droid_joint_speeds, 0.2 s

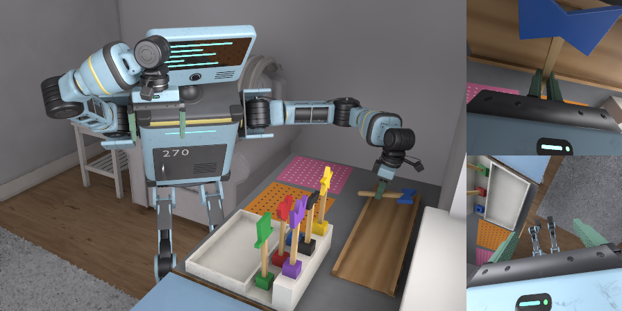R joints 155 22 -80 81 -62 114 -112, 476 -108 373, 0 0 -100, 0 -100 0, 110. L joints 146 91 -111 90 95 -99 50, 392 601 79, -10 -9 -99, 77 -64 -2, 11. Torso joints 316. Base. Camera 1472 -105 774, -89 17 -42, 18 98 1

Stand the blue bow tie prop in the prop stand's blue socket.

[0.00, 0.00, 0.00, 0.00, 0.00, 0.00, 0.00, 0.00, 0.00, 0.12, 0.20, 1.02, -0.48, 0.24, 0.85, 1.00, 0.000, 0.000, 0.000, 0.00]
